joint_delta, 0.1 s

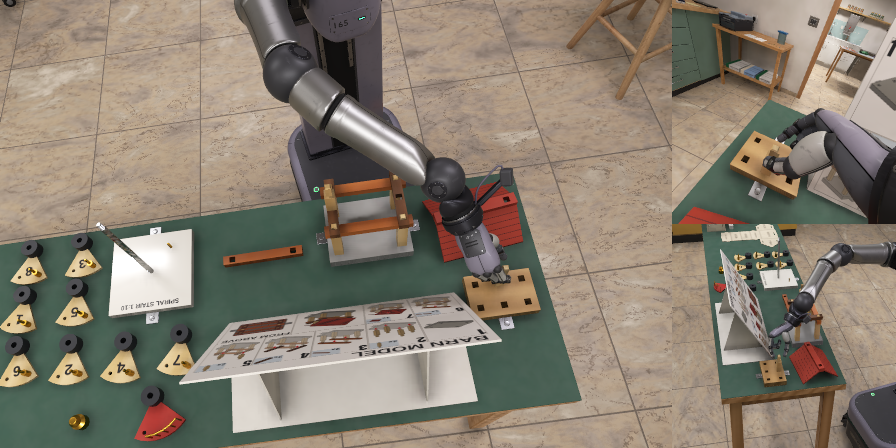R joints 104 5 58 55 90 32 -93, 695 90 94, 13 52 -85, 97 -24 0, 15, tips 13 20 105, 13 59 106, 5 36 62, -8 34 55. Torso joints 679. Base. Camera 946 -204 958, -44 5 -90, 29 95 -9

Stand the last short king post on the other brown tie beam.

R488497491498488487513501t500500500i500500500m500500500r500500500 B500500500
